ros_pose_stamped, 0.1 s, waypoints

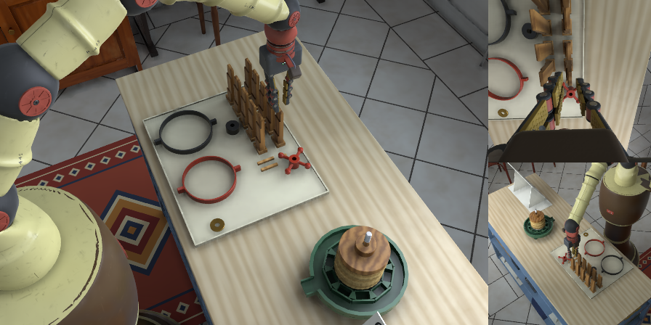R 732 41 183, 0 0 -100, 97 -26 0, 22. Base. Camera 127 -645 1163, 34 48 -81, 78 -62 -5
pose: {position: {x: 0.7320, y: 0.0406, z: 0.1829}, orientation: {x: -0.793, y: -0.609, z: 0.001, w: 0.001}}
gripper: {position: 0.0221}
base: {forward: 0.0000, left: 0.0000, turn_left: 0.000}

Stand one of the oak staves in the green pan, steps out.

pose: {position: {x: 0.7320, y: 0.0406, z: 0.1729}, orientation: {x: -0.794, y: -0.607, z: 0.002, w: -0.001}}
base: {forward: -0.0002, left: -0.0002, turn_left: 0.000}
